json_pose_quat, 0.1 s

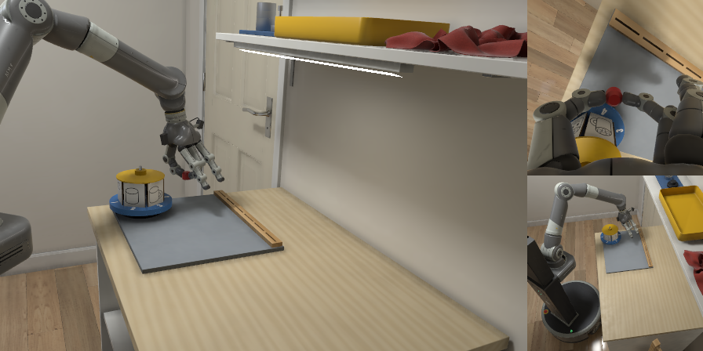R 638 -233 102, 12 -15 -98, -39 -91 9, 23, tips 0 -26 158, 30 107 170, 0 20 160, -30 107 170. Base. Camera -643 -797 541, 93 24 -29, 26 -96 5
{"arm": {"position": [0.638, -0.233, 0.102], "rotation": [0.063, 0.976, -0.198, 0.073], "gripper": 0.023, "thumb": [0.000, -0.026, 0.158], "index": [0.030, 0.107, 0.170], "middle": [0.000, 0.020, 0.160], "ring": [-0.030, 0.107, 0.170]}, "base": [0.000, 0.000, 0.000]}

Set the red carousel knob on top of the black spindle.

{"arm": {"position": [0.611, -0.208, 0.140], "rotation": [0.063, 0.976, -0.198, 0.069], "gripper": 0.008, "thumb": [0.000, -0.022, 0.156], "index": [0.030, 0.099, 0.175], "middle": [0.000, 0.015, 0.157], "ring": [-0.030, 0.099, 0.175]}}
